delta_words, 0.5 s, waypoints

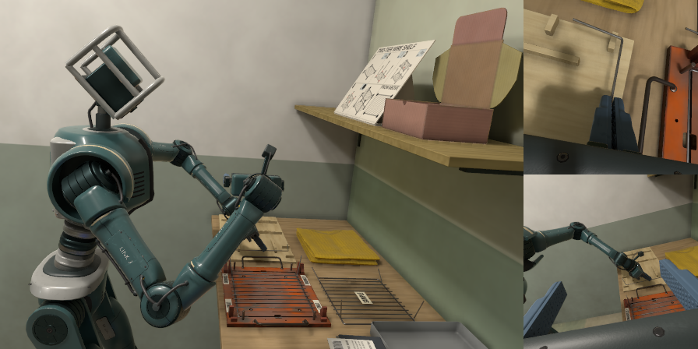R -7 249 1075, -14 9 99, 99 0 14, 110. L 60 635 1597, 63 77 12, 17 1 -99, 2. Base. Camera 691, 2 21 98, 100 -9 0

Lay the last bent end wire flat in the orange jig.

R right 0 L left 3 up 44 near 33 cw 18 close 2 B500500500
